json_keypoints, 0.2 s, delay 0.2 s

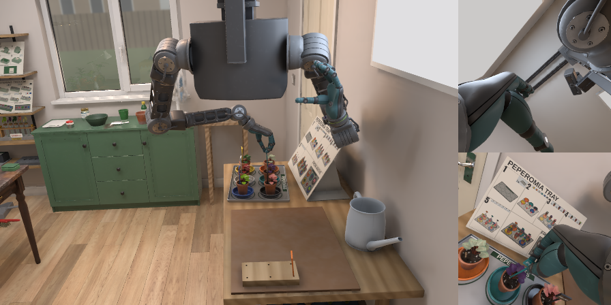R -277 72 1081, 0 12 -99, -7 99 12, 0, tips 15 40 125, 21 55 126, 4 55 125, -13 49 121. L 235 227 1481, 34 -84 42, -1 -45 -89, 96, tips 15 12 123, 21 -106 124, 4 -106 125, -13 -107 122. Base. Camera 1347 162 1688, -92 -15 -36, -14 99 -4
{"right": {"points": [-276.5, 57.4, 1200.3, -276.1, 61.6, 1079.9, -277.5, 81.8, 1082.3], "thumb": [15.3, 40.0, 125.2], "index": [21.3, 55.4, 125.6], "middle": [4.0, 55.3, 125.3], "ring": [-13.0, 49.0, 121.4]}, "left": {"points": [193.1, 327.4, 1430.8, 234.0, 200.5, 1429.5, 235.0, 252.8, 1533.0], "thumb": [15.1, 12.0, 123.1], "index": [21.1, -105.7, 124.2], "middle": [4.0, -106.2, 125.3], "ring": [-12.5, -106.9, 121.5]}, "base": [0.0, 0.0, 0.000]}

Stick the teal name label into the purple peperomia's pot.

{"right": {"points": [-283.4, 60.4, 1197.7, -277.0, 61.8, 1077.5, -278.5, 81.6, 1079.3], "thumb": [16.8, 49.1, 122.6], "index": [20.8, 49.7, 123.7], "middle": [4.2, 52.2, 124.0]}, "left": {"points": [193.1, 327.3, 1431.0, 234.0, 200.5, 1429.6, 235.0, 252.7, 1533.2]}, "base": [-0.2, -0.1, 0.000]}
